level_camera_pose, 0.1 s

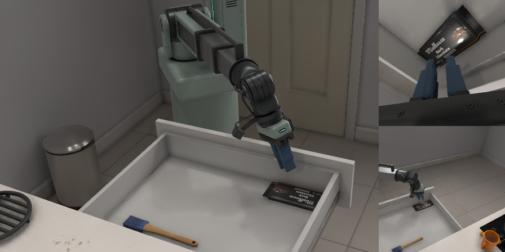R 181 767 1086, 29 94 -19, -34 29 89, 18. Camera 869, -4 50 86, 100 9 0
R545692522529594481466529589018

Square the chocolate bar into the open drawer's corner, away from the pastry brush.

R544683525519594470465535587054
